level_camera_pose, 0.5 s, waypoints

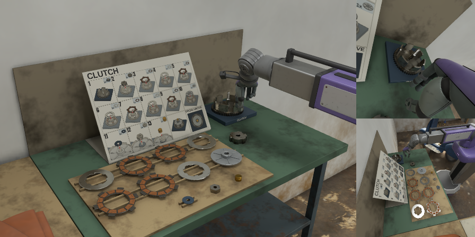R 228 553 1237, 0 100 -1, 10 1 99, 22, tips 15 29 122, 24 66 123, 6 67 123, -9 32 78, -18 32 70. Base. Camera 656, 0 44 90, 100 -1 0
R557638559500600499510501599022t500500500i500500500m500500500r500500500l500500500 B500500500

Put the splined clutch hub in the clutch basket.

R555650545500600500483500599063t500478500i500521500m500521500
